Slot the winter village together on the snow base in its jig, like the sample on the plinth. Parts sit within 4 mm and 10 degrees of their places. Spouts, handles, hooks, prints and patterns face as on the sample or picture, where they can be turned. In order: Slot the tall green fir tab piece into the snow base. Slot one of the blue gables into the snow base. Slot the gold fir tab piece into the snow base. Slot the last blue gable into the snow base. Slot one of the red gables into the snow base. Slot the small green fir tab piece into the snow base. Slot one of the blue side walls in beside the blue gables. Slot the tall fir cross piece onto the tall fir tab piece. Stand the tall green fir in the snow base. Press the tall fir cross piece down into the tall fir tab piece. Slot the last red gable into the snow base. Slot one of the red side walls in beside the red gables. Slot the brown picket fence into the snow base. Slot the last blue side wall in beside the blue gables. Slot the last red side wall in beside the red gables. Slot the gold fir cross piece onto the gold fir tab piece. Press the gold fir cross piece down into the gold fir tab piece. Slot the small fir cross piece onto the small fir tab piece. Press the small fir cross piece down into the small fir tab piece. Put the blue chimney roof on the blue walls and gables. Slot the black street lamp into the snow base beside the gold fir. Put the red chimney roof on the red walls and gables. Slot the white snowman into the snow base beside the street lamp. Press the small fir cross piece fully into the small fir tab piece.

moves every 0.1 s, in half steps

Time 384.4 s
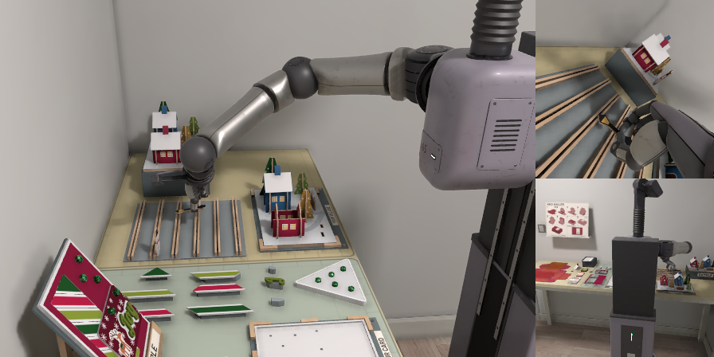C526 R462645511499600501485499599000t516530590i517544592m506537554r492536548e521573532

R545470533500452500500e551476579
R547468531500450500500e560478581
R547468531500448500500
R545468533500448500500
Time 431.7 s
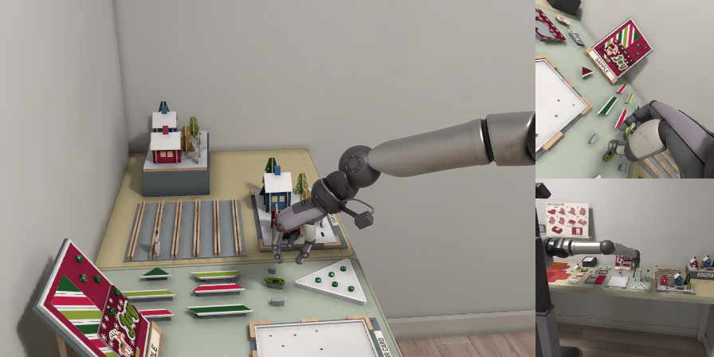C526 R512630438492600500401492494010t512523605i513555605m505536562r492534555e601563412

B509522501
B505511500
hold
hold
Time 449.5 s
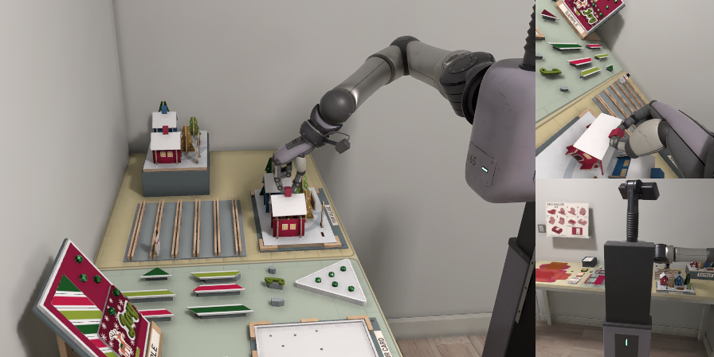C526 R513626500500600500401500490003t513528605i514550606m506538554r492536548e583567560

R503508497503506503500t502515495i501486495
R503510497t502516495m500500499
R501512497503504501500i502486495r500500499
R501512497m500500499
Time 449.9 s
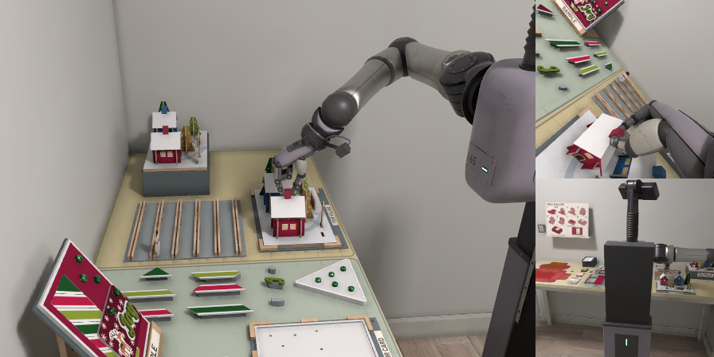C526 R514627500499600502400499492002t514529605i513550606m506538554r492536548e583568560

R499514498
R499516498
R500516500
R502516499
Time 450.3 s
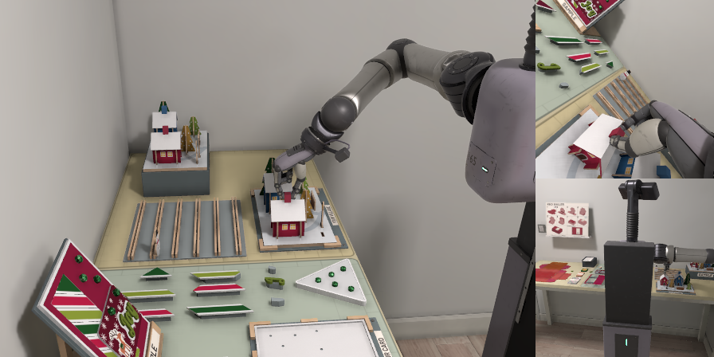C526 R514630500499600502400499493002t514529605i513550606m506538553r492536547e582569560

R502514499
hold
hold
hold
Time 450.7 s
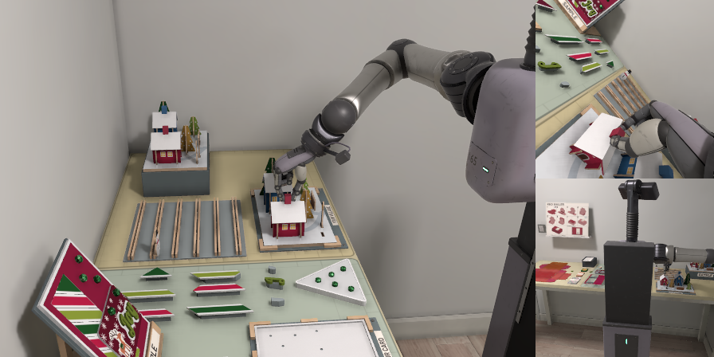C526 R514630500499600502400499493002t513529605i513550606m506538553r492536547e582569560

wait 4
R500504500t501507498i501492498
R500502500t500501500i500499500
R500500500t500498500i500501500
R499498498t500497500i500503500
R499488498t500496500i499504500
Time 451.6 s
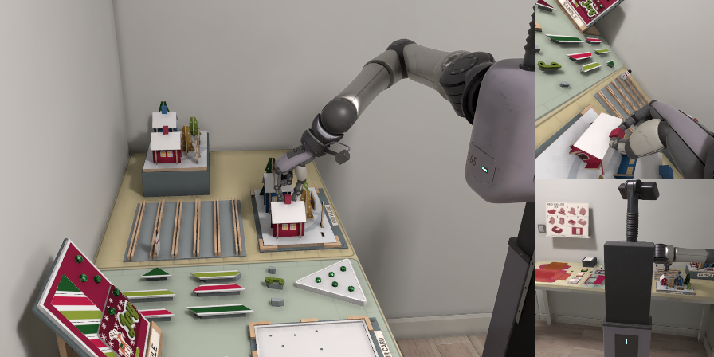C526 R514630500499600502400499493006t513527605i513552606m506538553r492536547e582569560

R499470498t500496500i499504500m500500502r500499502
R497448497m500499504r500499504
R489434494r500498505
R458442483500502500500i500500499m500498504r500499505
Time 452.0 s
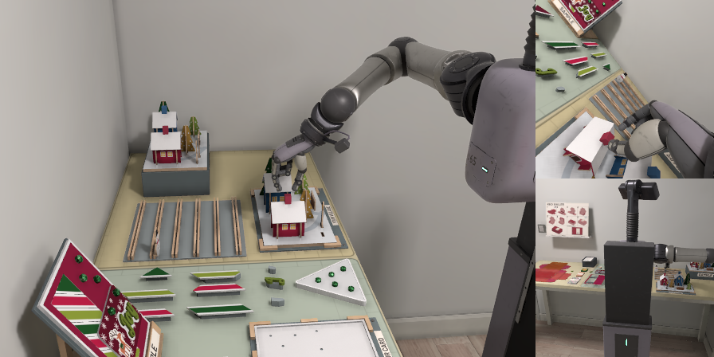C526 R513623500499600502400499493010t513523605i512556606m506537557r492534551e582568560

R424464472m500498504r500499504
R392490462499504498500i500499500m500499503r500500503e404556461
R374508457499504498500e394566446
R366518454497506499500m500501501e393566435
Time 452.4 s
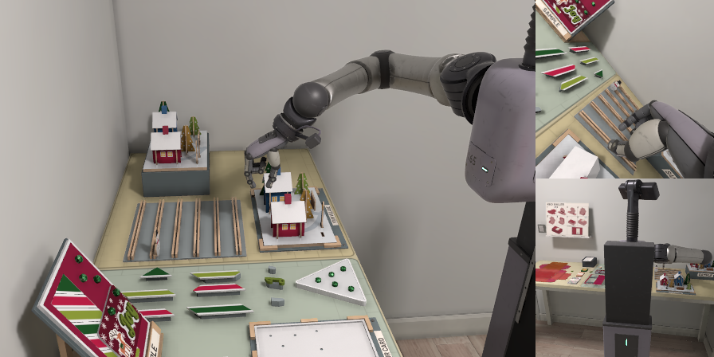C526 R497621494500600502400500495009t513523605i512555606m506535560r492534555e570575555

R365522452498506501500e397560425
R364522453m500501501e404550420
R364522453501506502500m500501501e406540410
R364522453e412532403
